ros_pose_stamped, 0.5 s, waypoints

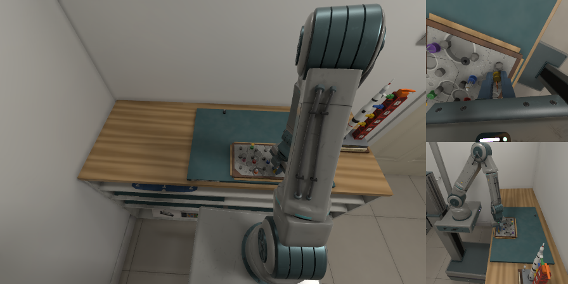R 374 -70 52, 0 0 -100, -88 -47 0, 14. Base. Camera -4 157 756, 57 6 -82, 10 -99 0
pose: {position: {x: 0.3743, y: -0.0701, z: 0.0519}, orientation: {x: -0.857, y: 0.516, z: 0.002, w: 0.001}}
gripper: {position: 0.0139}
base: {forward: 0.0000, left: 0.0000, turn_left: 0.000}

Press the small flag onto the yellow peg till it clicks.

pose: {position: {x: 0.3742, y: -0.0701, z: 0.0439}, orientation: {x: -0.854, y: 0.520, z: 0.002, w: 0.001}}
gripper: {position: 0.0000}
